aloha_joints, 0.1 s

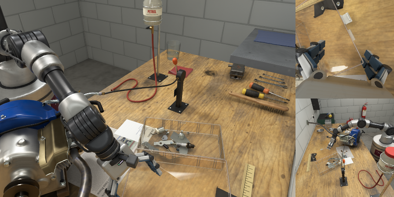R joints 59 70 46 27 41 168, 494 -609 55, 48 -19 -86, -81 -48 -34, 118. Torso joints 100. Camera 438 -1006 637, 16 82 -55, 98 -19 -1
[1.022, 1.230, 0.796, 0.477, 0.723, 2.928, 0.98, 0.100]

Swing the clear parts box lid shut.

[1.021, 1.180, 0.798, 0.461, 0.792, 2.872, 0.98, 0.100]
